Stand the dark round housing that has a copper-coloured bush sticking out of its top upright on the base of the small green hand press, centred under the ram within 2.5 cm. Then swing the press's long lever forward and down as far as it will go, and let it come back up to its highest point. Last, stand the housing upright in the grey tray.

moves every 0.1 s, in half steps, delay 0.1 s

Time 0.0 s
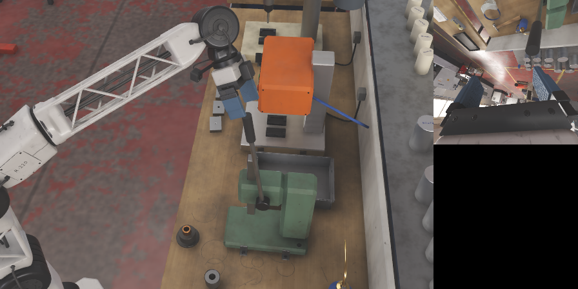C549 R506700451532583455535534587094e358702402

hold
R498502500502502500500
R492504503506508497500
R487506504511516496500
R479508508517522493500
R471512509523530492500
R463514510529538489500
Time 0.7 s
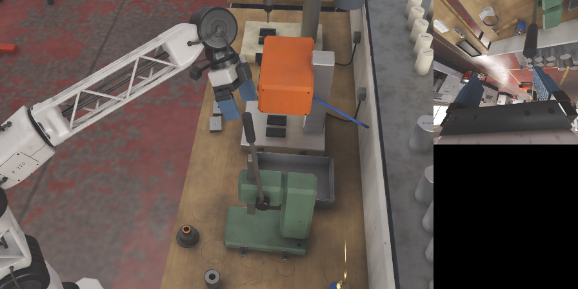C549 R504701452530586458545526585094e357702401

R460520513534546488500
R456522516536550486500
R454528516538550485500
R454532516538550485500
R454534514538552487500
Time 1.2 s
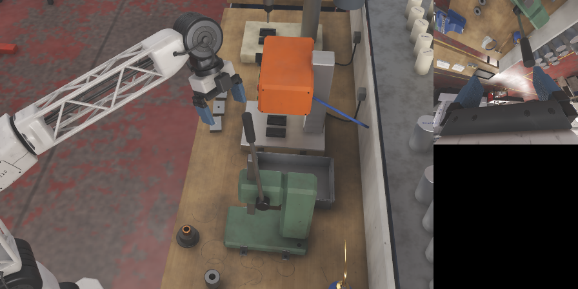C549 R493707455527593473577496563094e348703396

R456540516538552487500
R456546516536552486500
R454552516536552486500
R456558516536552488500
R456562514536552488500
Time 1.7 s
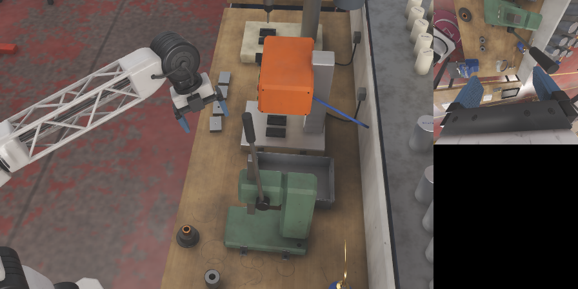C549 R481718459531595492594471516094e333705388

R456572514536552486500
R456580514536552486500
R458590513534552488500
R460598513533550490500
R461600511531548491500
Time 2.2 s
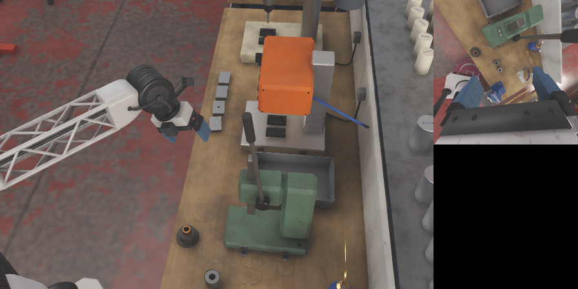C549 R470738463542591505584463461094e318710377

R465602510527544491500
R467604508523540492500
R469606507521536494500
R473606507519534495500
R473608507520534497500
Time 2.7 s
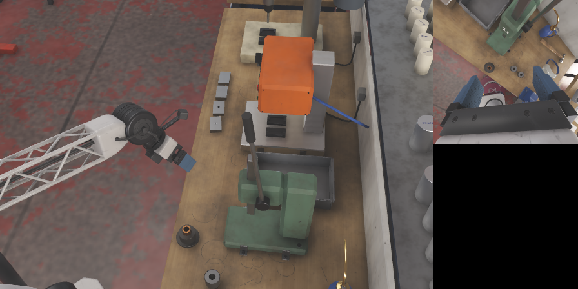C549 R461765465552585507559471424094e312715366

R475608506520534497500
R473608507519532495500
R475608506517532495500
R475606506517530495500
R477608506517528493500
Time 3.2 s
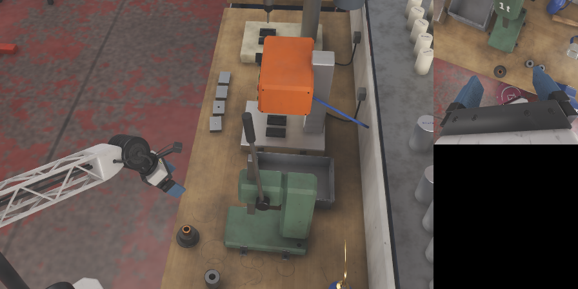C549 R454793467557582505532483407094e314717361

R477610506517526493500
R479608506515524491500
R481608505512520490500e539500512
R483608507510516486500
R485610507509512484500
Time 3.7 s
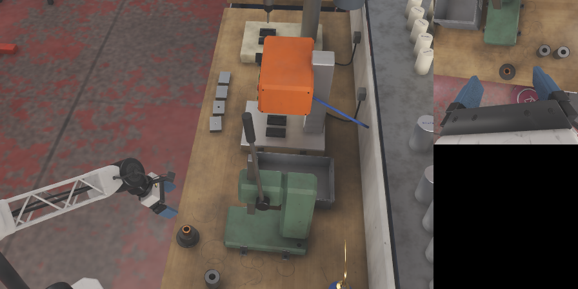C549 R449822469564577502509495400094e322718362

R489606506507508483500
R490598504505506483500
R492580503502502486500
R497556505502500489500
R498532502501500494500
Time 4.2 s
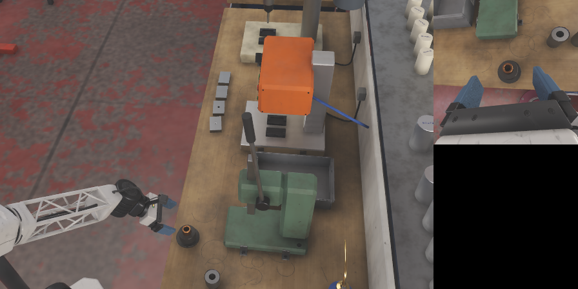C549 R446848470575567500501500400094e333722369

hold
hold
R502500500
R510510498
R520524499
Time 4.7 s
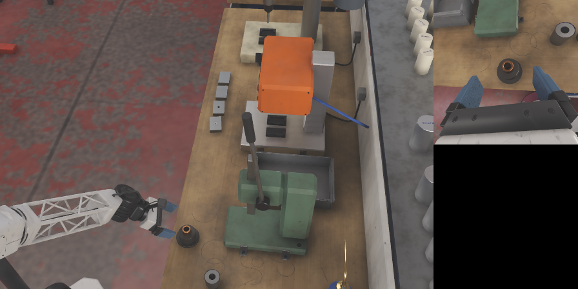C549 R446852470577564501501500400094e334724370

R532542498
R542556499
R540560499
R534558498500500500478e535514551
R524548498e529512540
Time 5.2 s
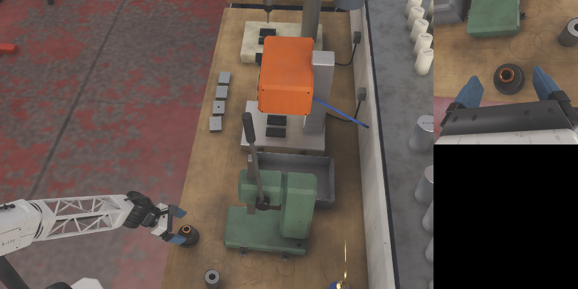C549 R454863470576565501501500400094e340726382

R514534500e519512525
R506518501e508508511
Re503502504
hold
R500500500500500500460
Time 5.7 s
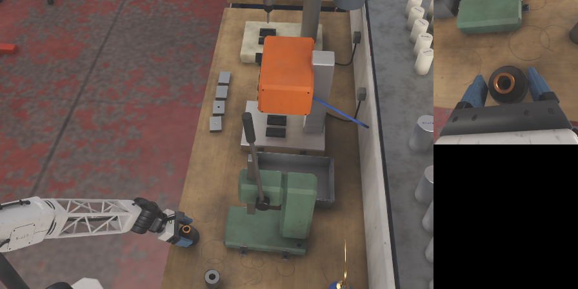C549 R458871470576565501501500400072e345728388

R500500500500500500460
R500500500500500500460
R500500500500500500490
R500500500500500500490
R500500500500500500490
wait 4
R502484502
R509466503
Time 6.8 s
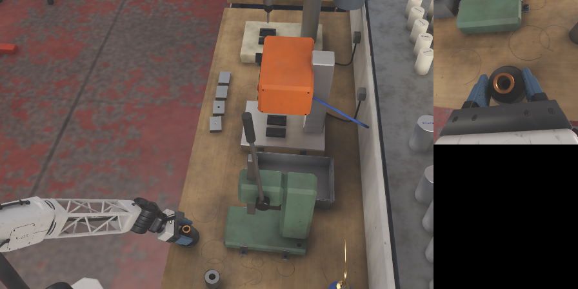C549 R458871470576565501501500400059e344728388

R522440508500502498500
R537424514500506498500
R561428522502512500500
R578444529502516500500
R585464532500518498500e562482564
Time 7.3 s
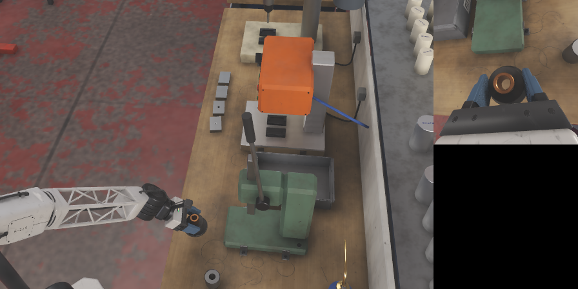C549 R468856473576565496495500400059e345723389

R580474529500516498500
R561484524500512500500
R539486516500508500500
R518492509500506498500
R505494503
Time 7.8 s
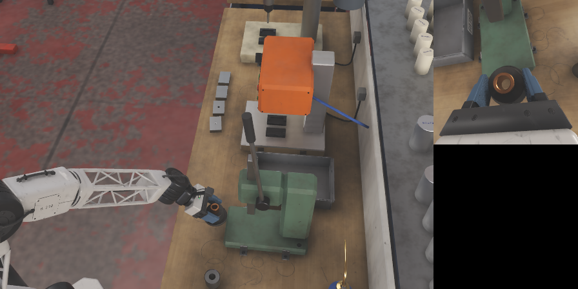C549 R484852479575565487484500401059e358721402

hold
hold
R514500498
R533506494
R555516490
